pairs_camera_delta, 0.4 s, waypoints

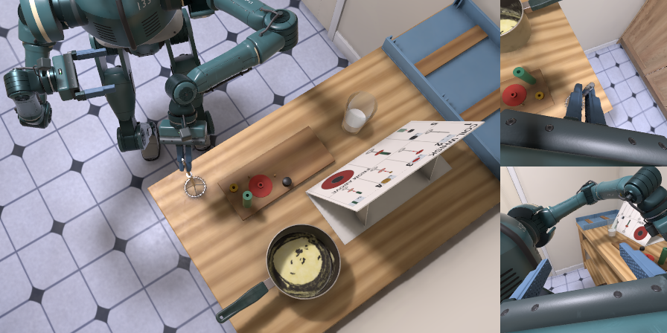R -367 -246 1177, 94 -23 24, 31 86 -41, 110. L -166 -2 1186, -2 86 51, -100 -3 2, 7. Base. Camera 1331, 1 -33 -94

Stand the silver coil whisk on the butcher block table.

R: position x=+0 y=+1 z=+0 | L: position x=+0 y=+1 z=+3 rotation rx=+0.3 ry=-0.4 rz=+0.1 grip=+31 | base forward=+0 left=+0 turn_left=+0.0
